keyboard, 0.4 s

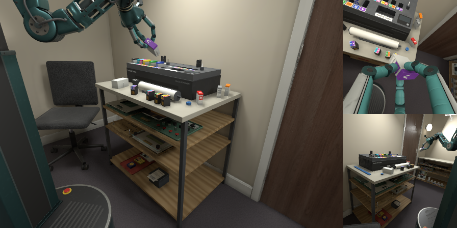R -101 13 822, 45 78 44, 58 12 -80, 20, tips 0 -14 151, 17 10 152, -18 10 151. Base. Camera 1107, 1 38 92, 100 -2 0

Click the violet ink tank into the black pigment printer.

> a1 f1 w1 x15 B 78 6 8.7
